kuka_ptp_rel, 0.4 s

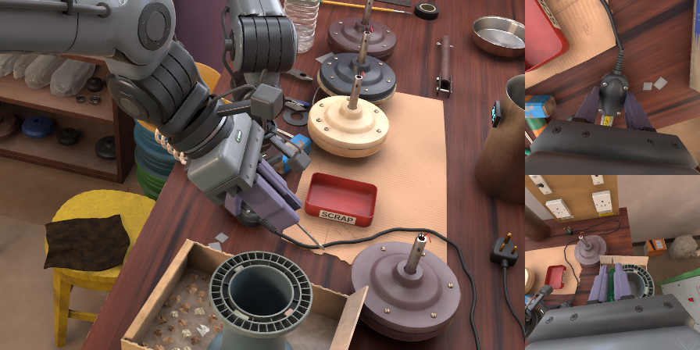R joints 116 43 -124 116 -48 -30 -29, 594 -196 267, 71 6 -71, 9 -100 0, 13. L joints 84 10 -111 76 -67 -1 -59, 506 50 35, 0 0 -100, -58 -81 0, 45. Torso joints 488. Camera 642 -721 782, -11 74 -66, 97 23 9

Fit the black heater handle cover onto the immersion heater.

R: PTP_REL {A1 0.08, A2 0.09, A3 -0.01, A4 0.08, A5 -0.06, A6 0.04, A7 -0.02}
R: GRIP(0.3)
L: PTP_REL {A1 -0.62, A2 -0.36, A3 -0.28, A4 -0.72, A5 0.51, A6 -0.21, A7 -0.28}
L: GRIP(34.9)
